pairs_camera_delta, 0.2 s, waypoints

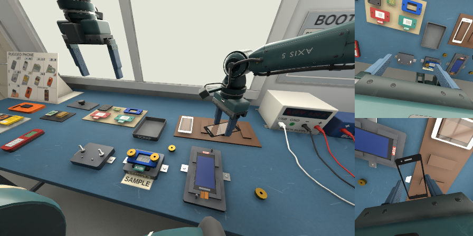R 162 31 424, 1 82 57, -29 -55 78, 57. L -228 -135 353, 0 82 57, 97 13 -19, 110. Base. Head 13 35. Camera 348, 0 -82 -57

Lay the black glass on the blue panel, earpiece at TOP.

R: position x=-12 y=+9 z=-18 rotation rx=+0.0 ry=+21.0 rz=+14.5 grip=-3 | L: position x=+0 y=+0 z=+0
